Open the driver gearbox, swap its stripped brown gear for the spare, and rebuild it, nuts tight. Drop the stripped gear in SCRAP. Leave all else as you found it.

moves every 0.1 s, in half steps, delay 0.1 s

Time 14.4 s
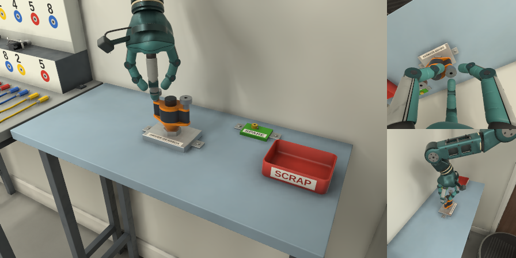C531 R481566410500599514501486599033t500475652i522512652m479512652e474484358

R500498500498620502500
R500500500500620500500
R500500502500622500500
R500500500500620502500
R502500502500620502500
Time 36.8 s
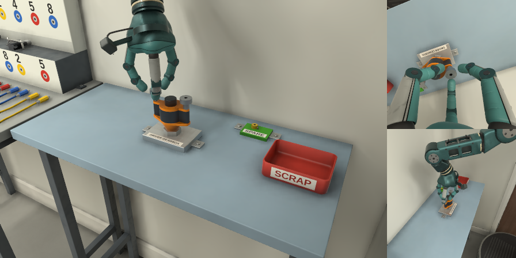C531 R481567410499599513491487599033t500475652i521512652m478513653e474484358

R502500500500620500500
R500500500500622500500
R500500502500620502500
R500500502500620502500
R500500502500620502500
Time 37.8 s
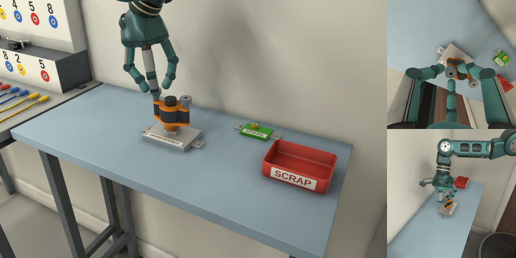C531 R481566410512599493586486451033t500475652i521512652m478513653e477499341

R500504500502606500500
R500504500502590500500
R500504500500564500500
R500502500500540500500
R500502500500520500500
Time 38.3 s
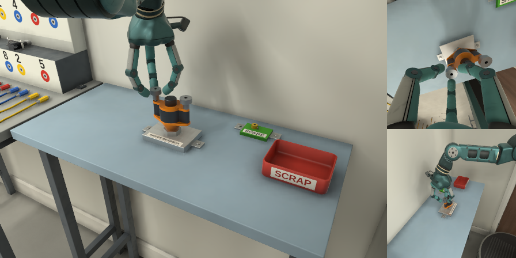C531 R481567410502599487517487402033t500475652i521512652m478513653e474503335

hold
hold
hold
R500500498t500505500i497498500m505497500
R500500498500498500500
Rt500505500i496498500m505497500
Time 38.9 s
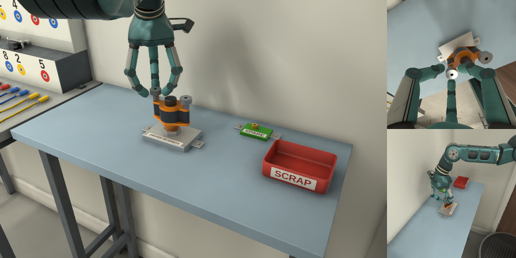C531 R481567410501599487509487401031t500476652i520512652m479512653e473504335

R500500498500498500500t500505500i496498500m505497500
R500500498500494500500t500503500i496498500m505497500
R500500500500488500500t500503499i497498499m504498498
R500500500500472500500t500509495i490494494m511494493
R500502498500450500500t500515492i483490489m518490488
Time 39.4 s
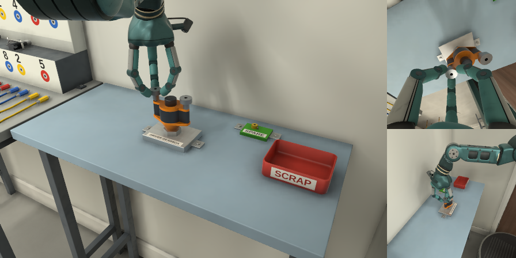C531 R481567410502599487514487402022t500481653i517510653m484509654e473504335

R500500498500418500500t500517491i481489488m520488487
R498498498498394500500t500516492i482489489m519489488
R498498498500382500500m519489489
R498498498500378500500
R498498498500378500500
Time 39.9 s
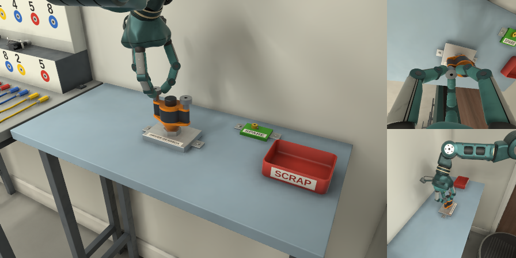C531 R481568410511599492577486438019t500482652i516509651m485509652e476501339

R498498498500378500500
R500498498500378500500
R500498498500378500500
R500498498500378500500
R500498498500380500500
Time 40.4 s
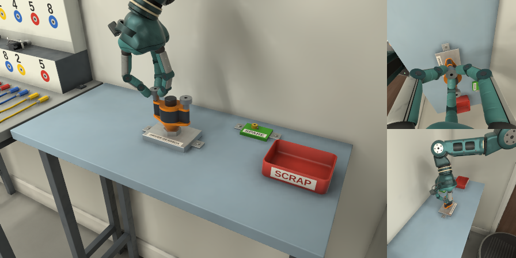C531 R481568410512599506590486542019t500482652i516509651m485509652e478491351

R500498498500378498500
R500498498500378498500
R500498498500378500500
R500498500498378500500
R500500500498378498500
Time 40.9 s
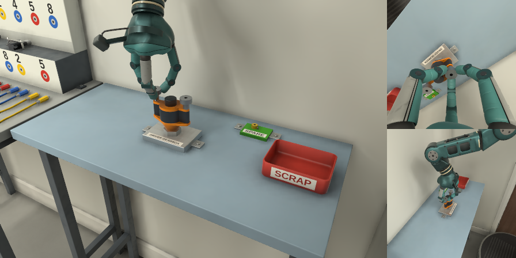C531 R481567410500599514504486599019t500482652i516509651m485509652e475483358

R500500500500380498500
R500500500500378498500
R498500500498378494500i483489490m518488489
R498500500498378490500
R498500500498378490500
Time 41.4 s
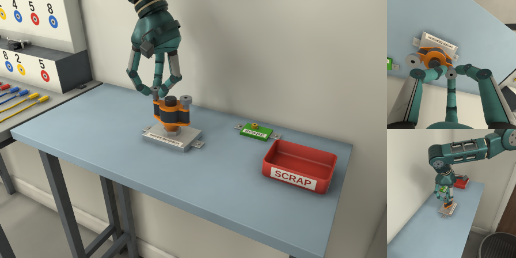C531 R481567410490599505414489549019t500482652i516509651m485509652e469491352

R498500500500378490500
R498500498504378490500i483489490m518488488
R498500498506378492500i483489490m518488489
R500500498508380494500i483489490m518488489
R502500500506390498500i483489490m518488489
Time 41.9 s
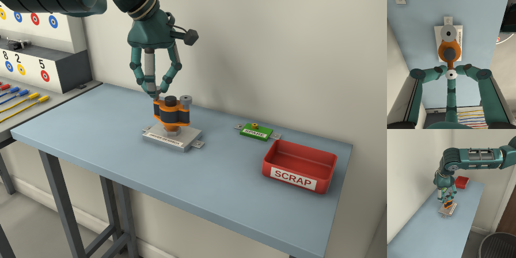C531 R481567410498600497417497445019t500482652i516509651m485509652e467503336

R502498500504406500500i483489490m518488489
R502494502504444502500i484489490m518488489
R500492502504480502500i484489490m518488489
R500484502i484488490m518488489
R500478502i484488490m518488489
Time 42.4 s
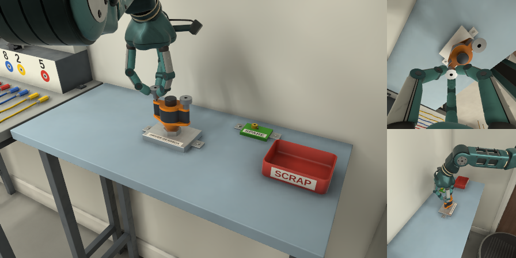C531 R481567410501600499468500405019t500482652i516509651m485509652e470508328

R500476500i484488490m518488489
R498478500i484488490m518488489
R498486500i484488490m518488489
Ri484488490m517488489
R500500500i484488490m517488489
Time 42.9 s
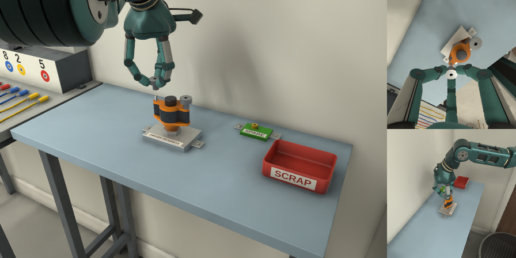C531 R481562410500600500467500405019t500482652i516509651m485508652e470508327

Ri484488490m517488489
R500500496500502500500i484488490m517488489
R492500480500512500500i484488490m517488489
R482500460500530500500t500516492i484488490m517488489
R475500446500560500500i484488490m517488489
R473502440498588500500i484488490m517487489
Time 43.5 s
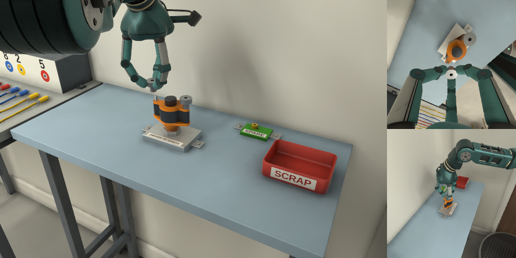C531 R480562406500600500458500409019t500482652i516509651m485508652e469509324

R475508442498604500500i484488490m517487489
R477516446500608500500i484488490m517487489
R480528452500608500500i484488490m517487489
R482538458498608500500i484488490m517487489
R486548466498608500500i484488490m517487489
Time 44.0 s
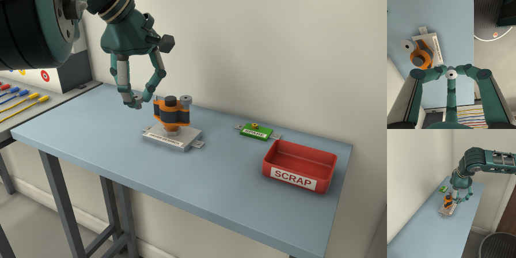C531 R473565391500600501403500475019t500482652i516509651m485508652e464510321

R490554476498608500500i484487490m517487489
R494562486498606502500i484487490m517487489
R498566496498598500500i484487490m517487489
R500564500498566500500i484487490m517487489
R502558500500532500500i485487490m517487489
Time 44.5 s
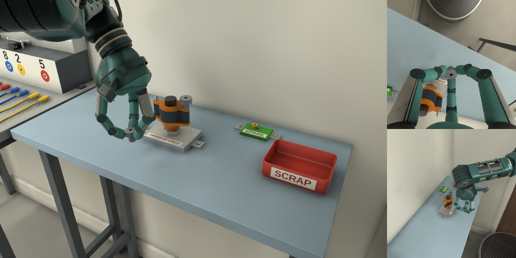C531 R471580386500600500423500564019t500482652i516509651m485508652e463504334

R500544498i485487490m517487489
R500528498500502500500i485487490m517487489
Ri485487490m517487489
R500504500i485487490m517487489
Ri485487491m516487490
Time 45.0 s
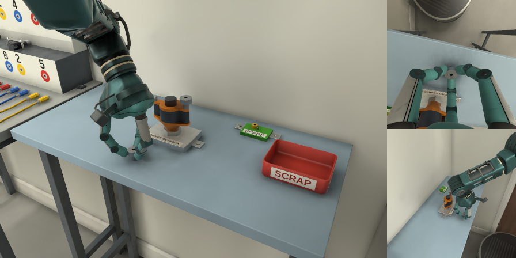C531 R471590386500600500433500575019t500482652i515509651m485508652e463499342

Ri485487491m516487490
Rt500513494i489490494m512490493
Rt500504498i496496498m504496498
Rt500499500i501500500m499500500
Rt500499500
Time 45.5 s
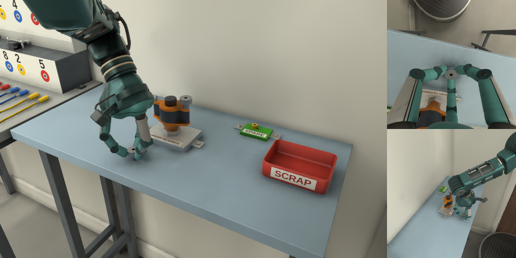C531 R471590386500600500433500574020t500480652i516509651m485509652e463499342

Rt500499500i501501500m498501500
Rt500498500i502501500m498501500
Rt500495500i505503500m494504500
Rt500495499i506503500
R500496500t500497500i504502501
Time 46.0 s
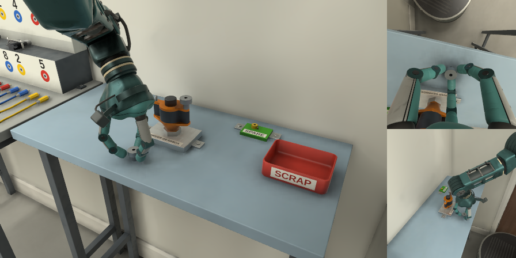C531 R471590386500600500433500574029t500476652i520511651m481511652e463499342

R500482500
R502468500502504500500
R502464498512520500500
R500468498524544502500
R500478500532572508500m499500500
